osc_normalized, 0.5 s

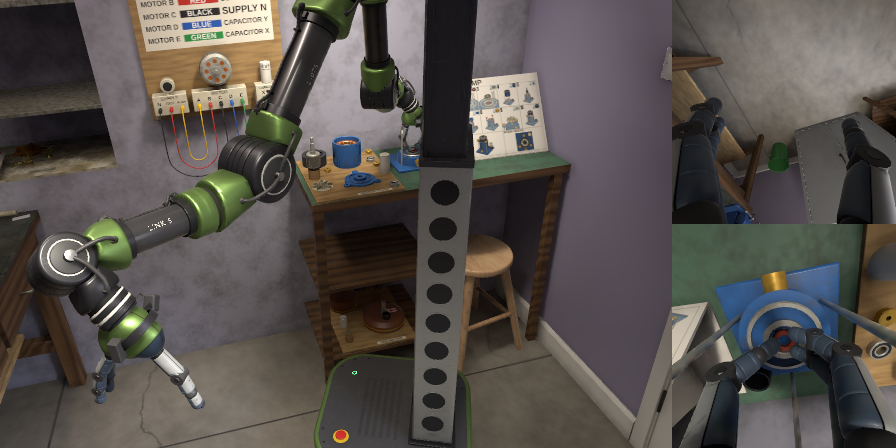R -2 -661 66, 0 0 -100, 94 35 0, 9, tips 0 -13 144, 12 13 146, -12 13 147. L 298 723 209, 0 0 -100, -100 0 0, 126, tips 0 75 145, 12 -74 147, -12 -74 147. Base. Camera -110 1235 806, 19 -85 -49, -98 -19 -5

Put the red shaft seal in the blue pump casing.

[0.000, 0.000, 0.000, 0.000, 0.000, 0.000, 0.49, 0.000, -0.119, 0.026, 0.000, 0.101, 0.016, 0.000, 0.101, 0.017, 0.000, 0.000, 0.000, 0.000, 0.000, 0.000, -1.00, 0.000, 0.000, 0.000, 0.000, 0.000, 0.000, 0.000, 0.000, 0.000, 0.000, 0.000, 0.000]
